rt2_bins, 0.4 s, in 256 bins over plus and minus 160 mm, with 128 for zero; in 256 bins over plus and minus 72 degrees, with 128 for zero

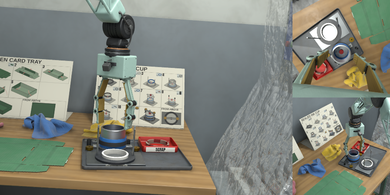R 774 -514 109, -1 0 -100, 52 85 -1, 111. Camera -554 -596 451, 98 -2 -18, -1 -100 7

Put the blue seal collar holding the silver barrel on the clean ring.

0 128 128 97 128 128 128 95
